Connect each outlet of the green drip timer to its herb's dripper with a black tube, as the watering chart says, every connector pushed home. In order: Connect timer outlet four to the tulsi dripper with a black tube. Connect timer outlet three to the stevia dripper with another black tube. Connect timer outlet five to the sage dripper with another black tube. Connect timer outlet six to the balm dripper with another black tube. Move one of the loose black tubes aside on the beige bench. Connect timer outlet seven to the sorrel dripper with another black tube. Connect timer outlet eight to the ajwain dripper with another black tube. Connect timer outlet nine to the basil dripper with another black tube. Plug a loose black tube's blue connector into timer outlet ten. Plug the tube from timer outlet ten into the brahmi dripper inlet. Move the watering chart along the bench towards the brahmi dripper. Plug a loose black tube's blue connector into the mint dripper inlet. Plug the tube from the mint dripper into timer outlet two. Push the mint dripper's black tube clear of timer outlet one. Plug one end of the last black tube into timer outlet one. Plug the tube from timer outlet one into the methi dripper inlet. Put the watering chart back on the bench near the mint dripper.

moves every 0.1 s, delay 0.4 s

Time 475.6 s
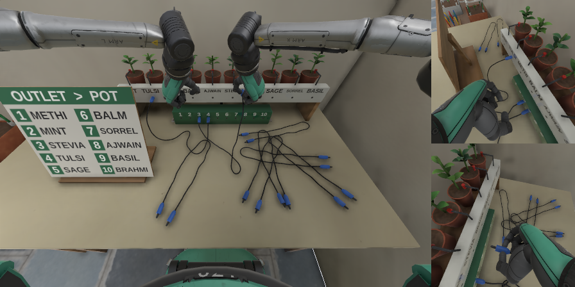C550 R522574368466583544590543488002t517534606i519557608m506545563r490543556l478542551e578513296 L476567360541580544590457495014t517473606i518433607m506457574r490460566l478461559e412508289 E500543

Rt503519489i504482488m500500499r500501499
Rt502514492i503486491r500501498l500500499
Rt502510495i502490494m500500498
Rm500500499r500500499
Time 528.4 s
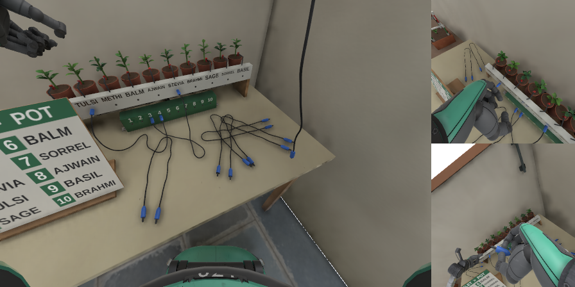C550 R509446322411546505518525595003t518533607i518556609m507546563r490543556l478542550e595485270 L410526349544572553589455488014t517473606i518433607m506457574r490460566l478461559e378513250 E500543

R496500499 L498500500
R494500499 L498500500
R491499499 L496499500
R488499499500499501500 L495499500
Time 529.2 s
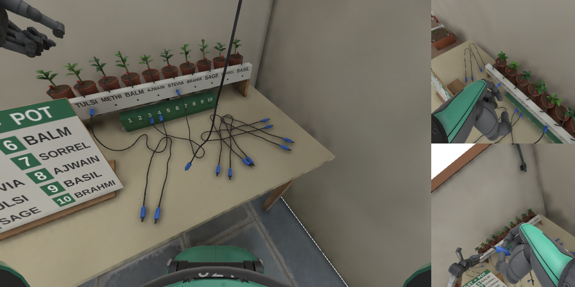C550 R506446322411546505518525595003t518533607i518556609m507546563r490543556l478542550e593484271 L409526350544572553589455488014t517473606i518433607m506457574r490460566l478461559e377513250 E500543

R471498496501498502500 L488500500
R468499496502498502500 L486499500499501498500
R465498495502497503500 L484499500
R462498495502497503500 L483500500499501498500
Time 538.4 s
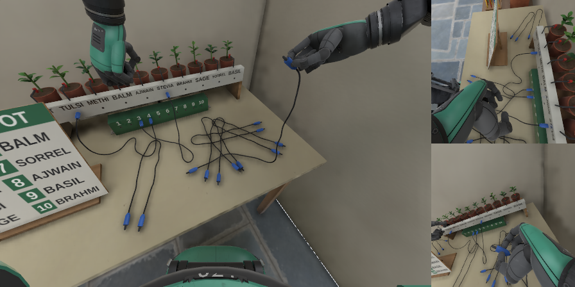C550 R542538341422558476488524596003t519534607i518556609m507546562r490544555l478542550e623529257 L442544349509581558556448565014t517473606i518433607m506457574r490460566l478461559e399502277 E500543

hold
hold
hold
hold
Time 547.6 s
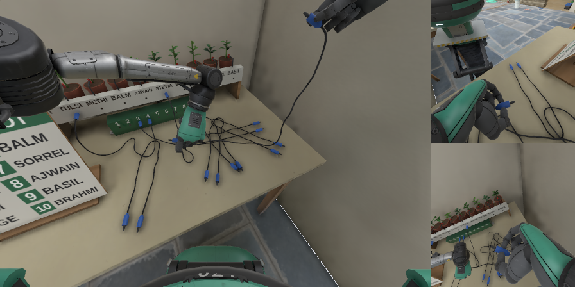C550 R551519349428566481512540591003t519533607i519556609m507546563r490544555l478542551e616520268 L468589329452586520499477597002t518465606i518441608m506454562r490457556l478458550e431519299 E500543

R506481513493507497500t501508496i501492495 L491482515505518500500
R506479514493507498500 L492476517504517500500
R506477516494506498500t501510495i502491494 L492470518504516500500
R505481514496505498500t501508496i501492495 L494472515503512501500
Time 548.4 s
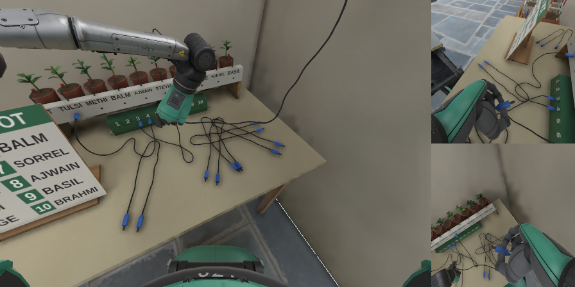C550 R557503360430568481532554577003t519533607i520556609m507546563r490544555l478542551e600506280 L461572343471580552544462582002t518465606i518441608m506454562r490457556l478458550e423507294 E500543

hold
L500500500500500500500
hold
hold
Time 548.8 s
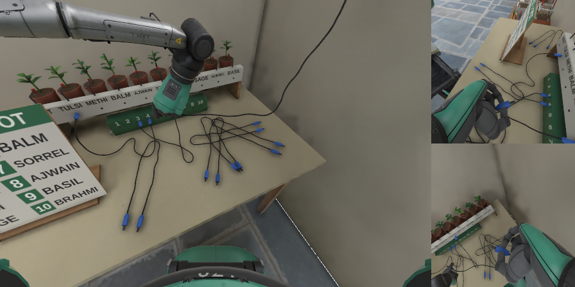C550 R557501362429568482534555576003t519533607i520556609m507546563r490544555l478542551e596503283 L461568345473580554547463580002t518465606i518441608m506454562r490457556l478458550e423505293 E500543

hold
B501499502
B504494511
B510485526
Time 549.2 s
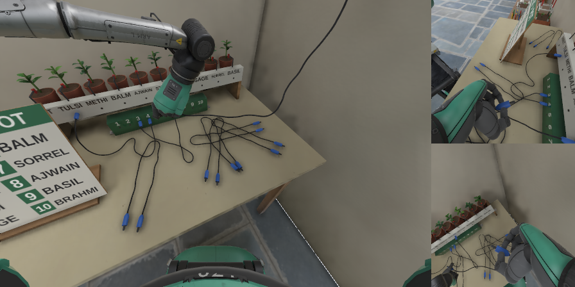C550 R557501362429569482534555576003t519533607i518556609m507546563r490544555l478542551e596503283 L461568345472580554548463580002t518465606i518441608m506454562r490457556l478458550e423505293 E500543

R501501502499500500500 B517476541
B523469554
B528464564
B530461570
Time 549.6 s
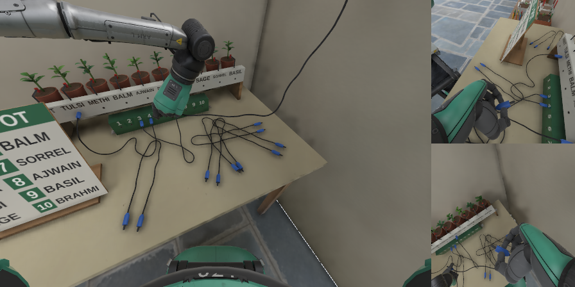C550 R557500362430569482534555576003t519533607i518556609m507546563r490544555l478542551e596503282 L461568345473580554547462580002t518465606i518441608m506454562r490457556l478458550e424505294 E500543

B531460572
R498499499 B529462569
B526466561
B521472549
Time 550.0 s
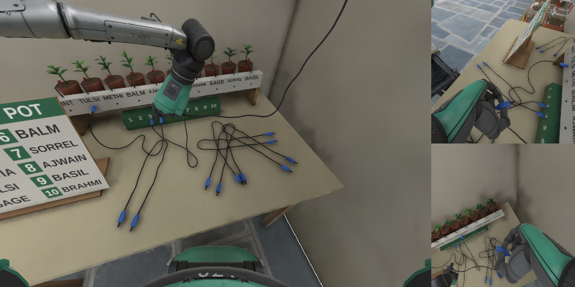C550 R557501362429568482534556576003t519533607i518555609m507546563r490544555l478542551e595502279 L461568345472580554548463580002t518465606i518441608m506454562r490457556l478458550e423505293 E500543

B515479536
B508489520
hold
hold
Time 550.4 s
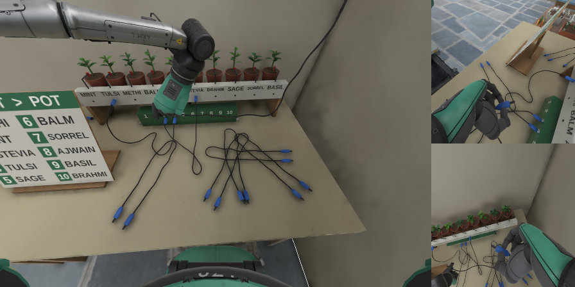C550 R557501362429568481534556576003t519533607i518555609m507546563r490544555l478542551e595502280 L461568345472580554548463580002t518465606i518441608m506454562r490457556l478458550e423505293 E500543

hold
hold
L501500501
hold
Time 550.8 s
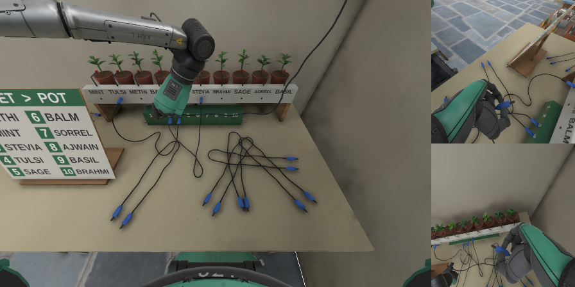C550 R557501362429568481534556576003t519533607i518555609m507546563r490544555l478542551e595502283 L461568345472580554548463580002t518465606i518441608m506454562r490457556l478458550e423505293 E500543

hold
hold
hold
Rt499508496
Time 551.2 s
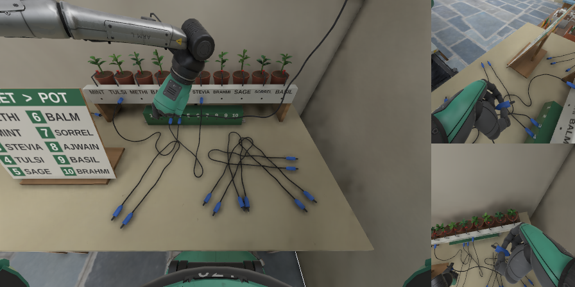C550 R557501362429568481534556576003t519533607i518555609m507546563r490544555l478542551e595502283 L461568345472580554548463580002t518465606i518441608m506454562r490457556l478458550e423505293 E500543

hold
hold
hold
R497502499500501499500 L500506502499502501500
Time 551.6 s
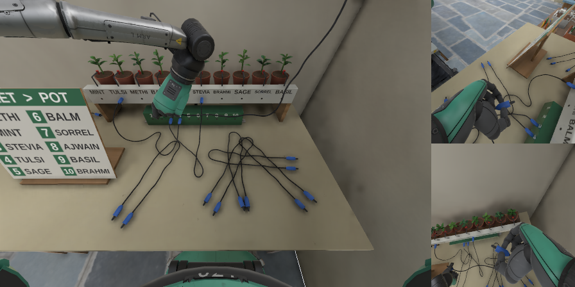C550 R557501362430569482534555576003t519533607i519555609m507546563r490544555l478542551e596502283 L461568345472580554547463580002t518465606i518441608m506454562r490457556l478458550e423505293 E500543

R494506500500502499500t501511494i502490494m500499500r500499501 L501512505498505501500t501491496i502508496m500501501l500500501
R490511501501505498500t501513493i503489493 L499518508496509503500t501490495i502509495
R488514500501507497500 L497521509495513504500t501489495i502510495
R488514499502508496500 L495521509494515505500
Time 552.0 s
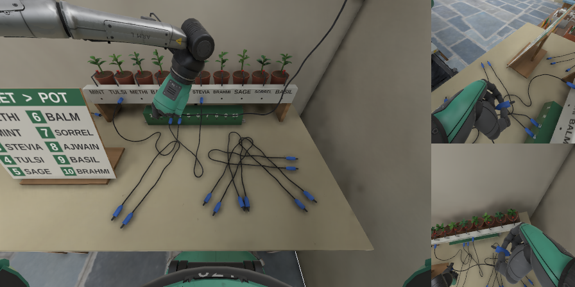C550 R557501362430569482534555576003t519533607i518555609m507546563r490544555l478542551e596502283 L461568345473580554548463580002t518465606i518441608m506454562r490457556l478458550e423505293 E500543

R489513499502508496500 L495517509494516505500t501489494i501511494
R490513499501509497500 L494516508494516506500t501490495i500510495
R490513499501509497500 L494515508494516506500i501510495
R492512499501509496500 L493514508494515507500
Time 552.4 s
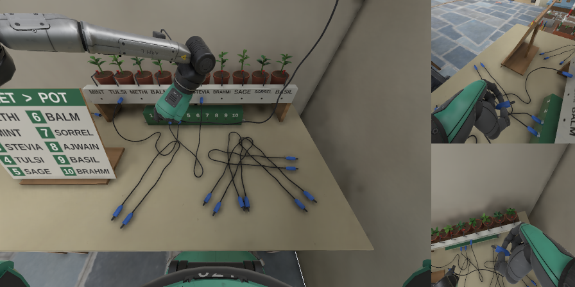C550 R553506362431572488542553574002t519533607i518555609m507545563r490543556l478542551e598505282 L460576348477582552561470574001t518464606i519441608m507455563r490457556l478458551e425508295 E500543

R492512499501508496500 L494513508495515507500
R491512498501508496500 L495513507495516507500
R491513498501509496500 L497514507495516507500
R492513497501509496500 L498515508496515508500
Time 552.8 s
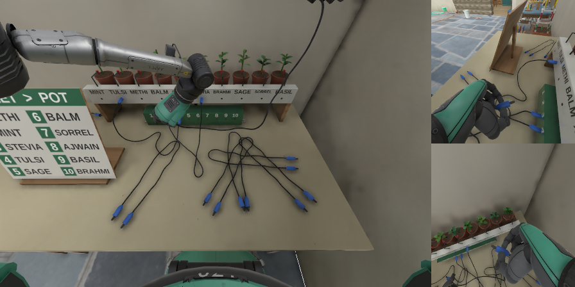C550 R549512363434575499554548569002t519533607i519555609m507545563r490543556l478542551e601507280 L458583352481585549578482560001t518464606i518441608m507455563r490457556l478458551e427511296 E500543

R492514497501509496500 L499516508497515508500
R492515496501510496500 L501518508497515508500
R491516495501510496500 L504520509497515508500t502489494i502511494
R491518494500509496500 L509524510497516509500e513518505
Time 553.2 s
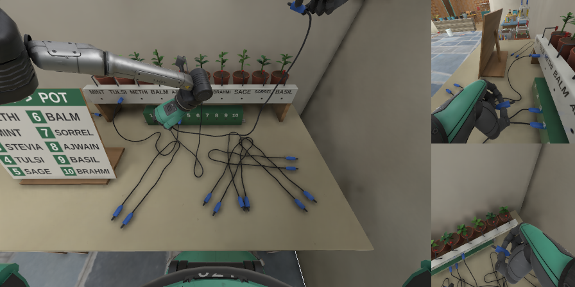C550 R545517363439579508565543562003t519533607i519556609m507545563r490543556l478542551e602507280 L456589355483587547591496541001t518464606i519441608m507455563r490457556l478458551e428513297 E500543

R491519493500509496500 L513529510498515509500t502487492i502513492e512530506
R491520492500508496500 L520533510499513508500t502485491i502515491e514541505
R492520492500507497500 L523534509499511506500t502483489i502517489e518543504
R494514494500505498500 L520526507500507504500t503481488i504518488e517533501
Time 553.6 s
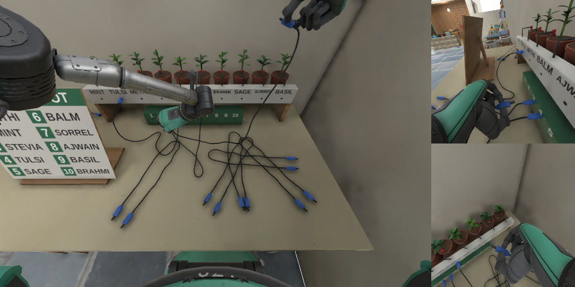C550 R542524361446582518576538553003t519533607i519556609m507545563r490543556l478542551e602508280 L457597359483587546598509520001t518464606i519441608m507455563r490457556l478458551e433516298 E500543

R497510495 L514517504500504502500t503479486i504520487e512524500
L507507501e506513500
R499500498500500500500 Lt502481488i504518489l500500499
L500500500t502485491i503514491m500499499r500500499
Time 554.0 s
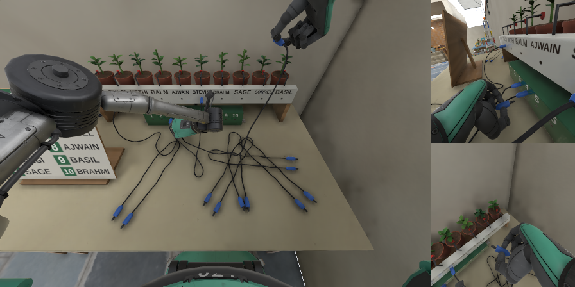C550 R539532358453585525584533544003t519533607i518556609m507545563r490543556l478542551e601509281 L466612364481586547598520502000t518463606i519441607m507455563r490457556l478458551e441534300 E500543

Lt501489494i502510494m500499498r500499498
Lt501491495i502509495m500499499r500500499
hold
R500500500
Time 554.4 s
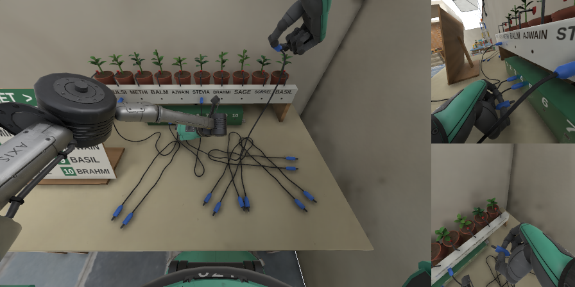C550 R538533357453585525584533543003t519533607i518556609m507545563r490543556l478542551e601509281 L468614364481586547598521500000t518463606i518441607m507455563r490457556l478458551e442537300 E500543

hold
L500499502500499500500t501491496i501508496m500501501r500500501
L500498508499498500500t501492496i501507496
L501497512498498499500t501493497i501507497
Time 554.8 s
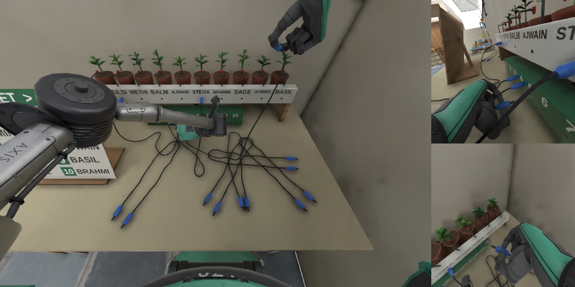C550 R538533357453585525584533543003t519533607i518556609m507545563r490543556l478542551e601509281 L468614364482586547598521500001t518464606i519441607m506454562r490457555l477458550e442537300 E500543

L501497513497498499500t501494497i501506497
L501498513497497499500
L501498513498497499500
L501497511499498499500
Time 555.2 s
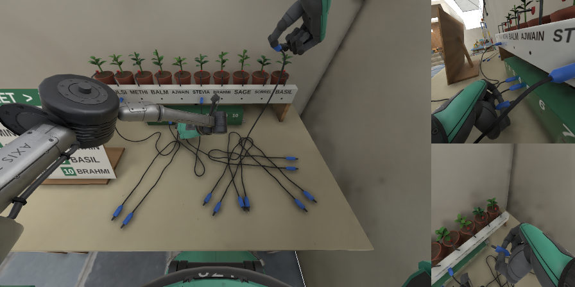C550 R538534358454585525584533543003t519533607i518556609m507545563r490543556l478542551e601509281 L467614367481587546598521502001t518464606i518441607m507455563r490457556l477458550e443538300 E500543

L500498508t500494497i501505497
L500499505
L500500505
L501500504t500495498
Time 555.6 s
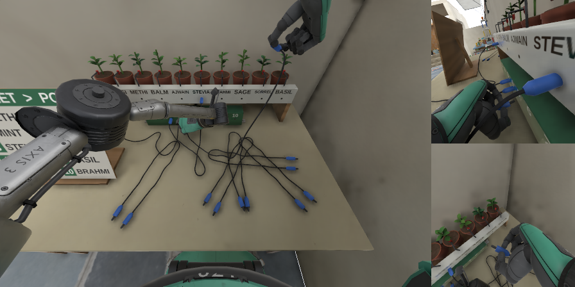C550 R538534358454585525584533543003t519533607i518556609m507545563r490543556l478542551e601509281 L468613372480589542598519505001t518464606i518441608m507455563r490457556l477458550e448540300 E500543

L501499503
L501499503
L501499503
L501499502
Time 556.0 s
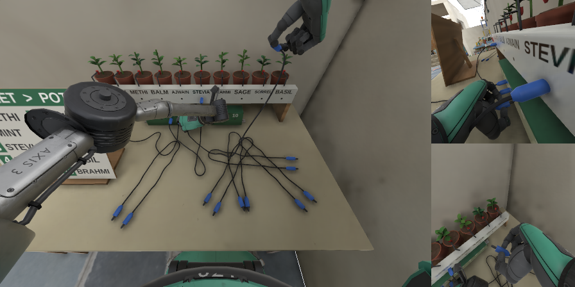C550 R538534358454585525584533543003t519533607i518556609m507545563r490543556l478542551e601509281 L468613375480589542598519506001t518464606i518440607m507455563r490457556l477458550e450541300 E500543

Lt501493497i501506498l501500501
Lt501492496i501508497
Lt502491495i502509496
Lt502490495i502510495
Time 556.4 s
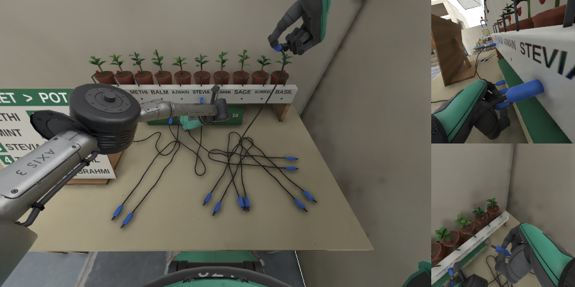C550 R538533358453585525584533543003t519533607i518556609m507545563r490543556l478542551e601509281 L468613376480589542598519506002t518464606i518441607m507455563r490457556l477458550e452541300 E500543

L500499502t502484490i503515491m500500501l500501500
L501499504t503479486i504520487
L501499506e504506499
L501499508m500500499e504508498
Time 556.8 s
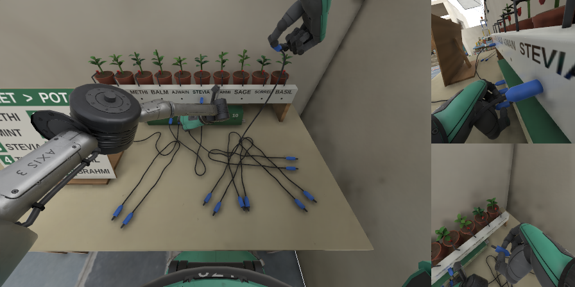C550 R538533358453585525584533543003t519533607i518556609m507545563r490543556l478542551e601509281 L469613376480589542598519506001t518464606i518441607m507455563r490457556l478458551e452541300 E500543

L501499508e505508498
L502498509e506506498
L502498510t504480488l501499500e508506498
L502499512e509506497
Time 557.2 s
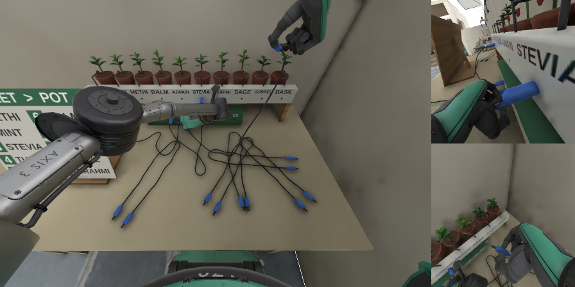C550 R538533358454585525584533543003t519533607i518556609m507545563r490543556l478542551e602509281 L469613377480589542598519506000t517463605i518441607m506455564r490457556l478459551e453542300 E500543

Le508504498
L501499509
hold
hold
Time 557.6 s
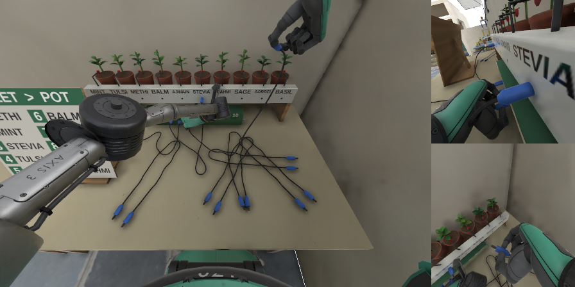C550 R538533358454585526584533543003t519533607i518556609m507545563r490543556l478542551e602509282 L469613378480589541598519506000t515462605i518440608m507455562r490457556l478458551e454545300 E500543

hold
hold
L502498505
hold
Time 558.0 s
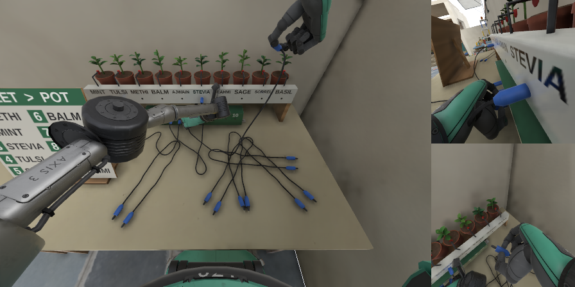C550 R538533358454585526584533543003t519533607i518556609m507545563r490543556l478542551e602509282 L469613379480589542598519506000t514462605i518440608m507455562r490457556l478458551e455546299 E500543

hold
L502499502
L501499500
L500499498
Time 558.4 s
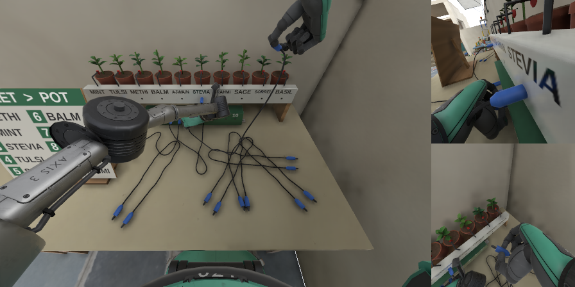C550 R538533358454585526584533543003t519533607i518556609m507545563r490543556l478542551e602509282 L469613380480589542598519506000t514462605i518440608m507455562r490457556l478458551e455546299 E500543

L500499497e493502500
L500499497
Lt504482487i504519487
hold
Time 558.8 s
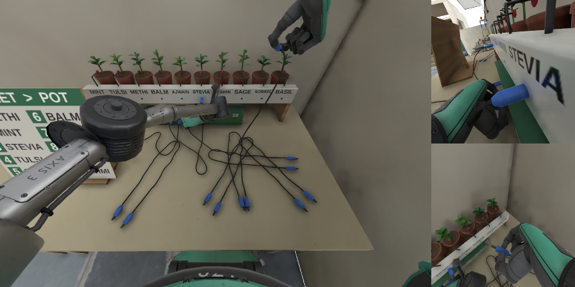C550 R538533358454585525584533543003t519533607i518556609m507545563r490543556l478542551e602509281 L469613379481589542598519506000t515462605i518440608m507455562r490457556l478458551e454546299 E500543

Rt499513493 Lt504480486i505520486
L500499499
hold
hold
hold
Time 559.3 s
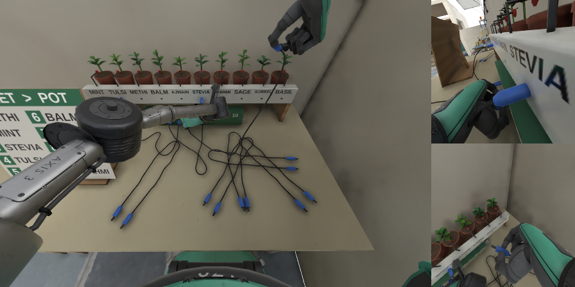C550 R538534358453585525584533543003t519533607i518556609m507545563r490543556l478542551e601509281 L468613378481589542598519505000t516463605i518441608m507455562r490457556l478458551e452546298 E500543

Lt503482489i504518489
R500499499 Lt501492496i502508496
Lt500501500i500501500
Li500499500
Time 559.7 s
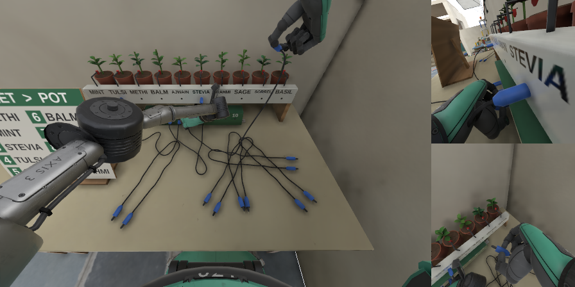C550 R538534358453585525584533543003t518533607i518556609m507545563r490543556l478542551e601509281 L468613378481589542598519505000t516463605i518441608m507455562r490457556l478458551e452546298 E500543

Lt500502500i499498500
Lt500502500
Lt500504501i499496499m500500501
Lt500508501i499493499m500501505r500500503l500501501
